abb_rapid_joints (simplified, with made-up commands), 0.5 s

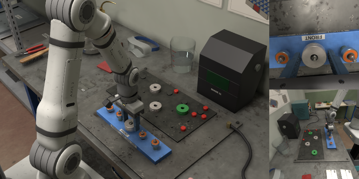R joints -11 18 137 0 25 17, 408 66 960, 1 0 -100, 11 99 0, 56. Torso joints 559. Base. Camera -208 -612 1823, 55 57 -61, 69 -72 -5
MoveAbsJ [-10.8,17.6,136.6,-0.3,25.5,17.4], v10, fine, tool0;
g_MoveTo 56.2;
Set_torso [559.4];
Set_base [0.0,0.0,0.0];

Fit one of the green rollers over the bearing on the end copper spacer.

MoveAbsJ [-13.8,13.4,130.6,-0.3,35.6,20.3], v150, fine, tool0;
g_MoveTo 60.2;
